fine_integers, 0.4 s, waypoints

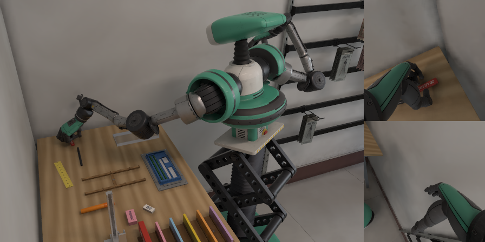R 174 -410 318, 0 0 -100, 100 0 0, 96, tips 15 -12 123, 21 106 124, 4 106 125, -13 107 122, -28 104 102. L 687 421 11, 17 -7 -98, -36 -93 1, 17, tips 17 -24 106, 17 -69 108, 6 -43 74, -10 -40 66, -21 -39 59. Base. Camera -560 1168 901, 53 -68 -50, -79 -62 1
17435,-40970,31791,-22208,-22217,2,9600,1499,-1205,12306,2110,10565,12424,396,10633,12532,-1253,10670,12162,-2814,10437,10222,68726,42072,1090,30359,-5632,2837,1708,1737,-2415,10648,1717,-6929,10793,650,-4318,7372,-995,-3995,6588,-2115,-3892,5950,0,0,0

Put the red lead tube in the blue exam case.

17430,-40970,31789,-22209,-22217,1,9600,1492,-1201,12307,2112,10562,12425,393,10631,12533,-1256,10666,12164,-2815,10434,10224,68753,42085,-1003,30364,-5635,2839,1763,1735,-2355,10722,1717,-6933,10789,648,-4396,7320,-999,-4002,6582,-2085,-3884,5956,2,-2,0
